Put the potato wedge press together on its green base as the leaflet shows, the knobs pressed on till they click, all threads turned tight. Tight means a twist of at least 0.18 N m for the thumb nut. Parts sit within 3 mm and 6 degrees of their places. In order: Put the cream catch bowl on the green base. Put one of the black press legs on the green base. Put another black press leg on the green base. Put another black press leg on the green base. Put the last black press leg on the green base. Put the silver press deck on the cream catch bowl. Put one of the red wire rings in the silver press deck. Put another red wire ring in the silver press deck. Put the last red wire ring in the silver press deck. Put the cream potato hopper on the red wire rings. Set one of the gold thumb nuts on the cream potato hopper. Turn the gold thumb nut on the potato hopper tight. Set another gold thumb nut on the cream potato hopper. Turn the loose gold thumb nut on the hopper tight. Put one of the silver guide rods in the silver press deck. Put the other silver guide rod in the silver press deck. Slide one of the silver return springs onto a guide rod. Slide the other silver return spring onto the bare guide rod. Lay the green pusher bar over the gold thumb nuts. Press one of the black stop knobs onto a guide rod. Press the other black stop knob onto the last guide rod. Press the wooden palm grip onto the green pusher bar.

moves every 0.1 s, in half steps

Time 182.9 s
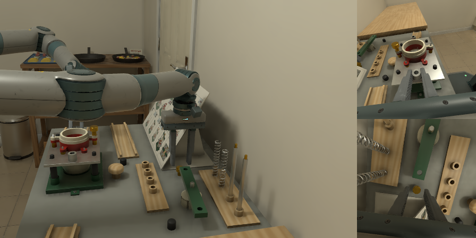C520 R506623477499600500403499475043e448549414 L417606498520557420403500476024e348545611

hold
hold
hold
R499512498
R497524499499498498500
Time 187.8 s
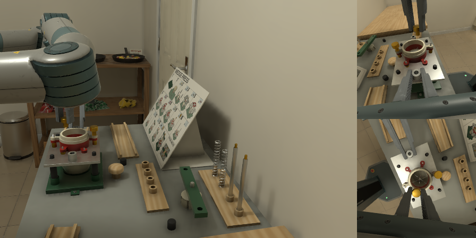C520 R419587470500600500596500472024e449533393 L417606498520557420403500475024e348545611

R442520504500462500500
R451528502
R468522500
hold
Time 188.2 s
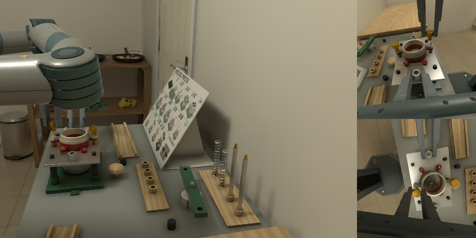C520 R408592471500600500600500493024e450537398 L417606498520557420403500475024e348545611

hold
hold
hold
R499500498
R499504498
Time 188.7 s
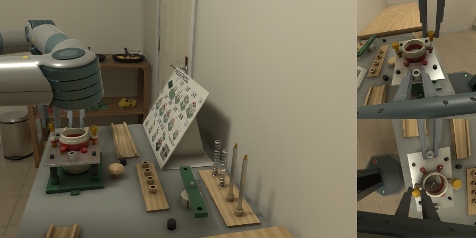C520 R408592471500600500600500493024e450537398 L417606498520557420403500475024e348545611

R499508498
R499508498
R499508498
R499508498
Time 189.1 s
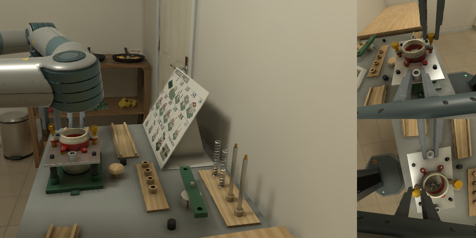C520 R408594472500600500600500493024e450538399 L417606498520557420403500475024e348545611

R499510498
R498508497
R498506497
hold
